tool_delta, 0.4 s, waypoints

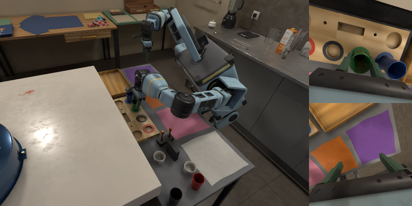R -20 597 1228, 0 100 0, -27 0 96, 110. L -66 744 847, -19 98 -10, -47 0 88, 49. Base. Camera 1604, 5 65 76, 100 -7 0

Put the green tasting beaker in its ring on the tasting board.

R500500500500500500500 L502497505501500498492 B500500500
